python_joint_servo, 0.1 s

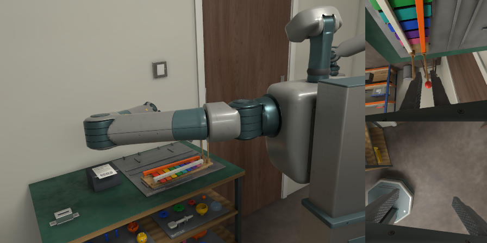R joints -16 128 14 126 119 -66 40, 436 -393 1032, 0 0 -100, 0 -100 0, 128. L joints 87 82 -94 118 -56 46 -52, 515 297 953, 24 -73 -64, 95 31 0, 20. Torso joints 647. Base. Camera -678 618 1421, 93 -23 -30, -26 -96 -6
right.servo_j([-0.272, 2.233, 0.251, 2.194, 2.072, -1.152, 0.694])
right.gripper.move(0.128)
left.servo_j([1.519, 1.428, -1.634, 2.067, -0.982, 0.811, -0.905])
left.gripper.move(0.020)
torso.move(0.647)
base.move(0.000, 0.000, 0.000)

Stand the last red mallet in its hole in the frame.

right.servo_j([-0.274, 2.234, 0.252, 2.192, 2.072, -1.152, 0.693])
left.servo_j([1.544, 1.455, -1.600, 2.053, -0.946, 0.880, -0.913])
